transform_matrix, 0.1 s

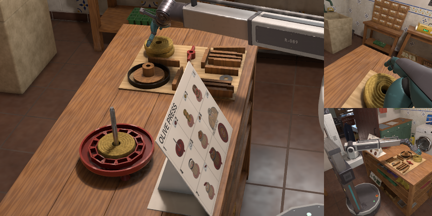R 811 -422 109, 40 3 -92, 7 -100 0, 93, tips 15 -34 107, 21 126 103, 4 128 107, -12 128 103, -31 121 80. Base. Camera 291 1452 1137, 21 -79 -58, -97 -22 -5
matrix: 0.915 0.069 0.398 0.811 0.062 -0.998 0.030 -0.422 0.399 -0.002 -0.917 0.109; gripper: 0.093; thumb: 0.015 -0.034 0.107; index: 0.021 0.126 0.103; middle: 0.004 0.128 0.107; ring: -0.012 0.128 0.103; little: -0.031 0.121 0.080
base: 0.000 0.000 0.000

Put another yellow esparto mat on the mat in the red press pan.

matrix: 0.915 0.066 0.398 0.802 0.061 -0.998 0.024 -0.449 0.399 0.002 -0.917 0.100; thumb: 0.015 -0.033 0.107
